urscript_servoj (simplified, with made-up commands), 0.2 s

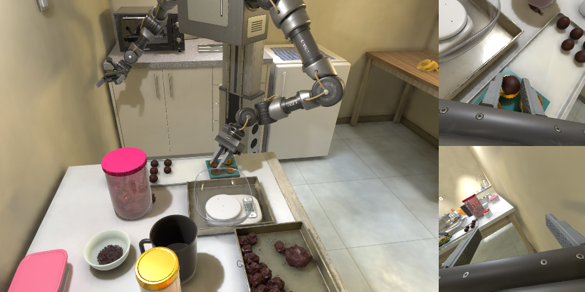R joints -33 52 -2 69 -1 65 -128, 317 -545 155, 82 57 -7, 54 -81 -23, 110. L joints 3 48 -73 113 35 -45 -138, 366 265 58, 66 -11 -74, -16 -99 0, 31. Torso joints 890. Base. Camera 1024 855 711, -63 -55 -54, -66 75 1
right: servoj([-0.5789, 0.9112, -0.0433, 1.1959, -0.0156, 1.1319, -2.2338])
right: rq_move(0)
left: servoj([0.0528, 0.8433, -1.2669, 1.9656, 0.6068, -0.7912, -2.4138])
left: rq_move(184)
set_torso([0.890])
set_base([0.000, 0.000, 0.0000])

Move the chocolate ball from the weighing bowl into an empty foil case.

left: servoj([0.0537, 0.8355, -1.2677, 1.9392, 0.5973, -0.7749, -2.4009])
left: rq_move(186)
set_base([0.000, 0.000, 0.0002])
